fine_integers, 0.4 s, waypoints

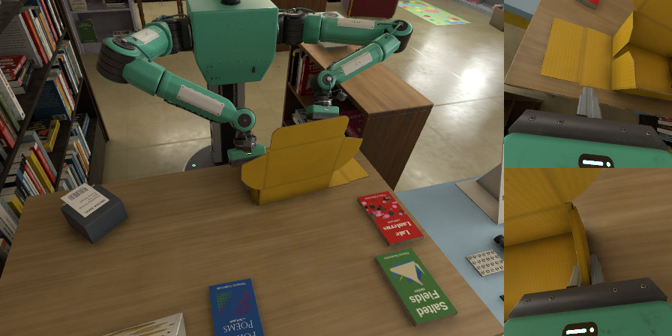R 648 -65 26, 47 4 -88, 6 -100 -1, 10. L 505 238 46, 64 -14 -76, 5 -98 22, 0. Base. Camera 1338 -258 750, -71 20 -67, 25 97 3
64809,-6494,2556,-30250,-798,-7522,1006,50475,23824,4560,27747,1731,9919,0,0,0,0

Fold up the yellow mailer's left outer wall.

64994,-6430,1334,-30217,-684,-8122,846,50579,23905,4445,27790,1698,9871,328,7,8,3
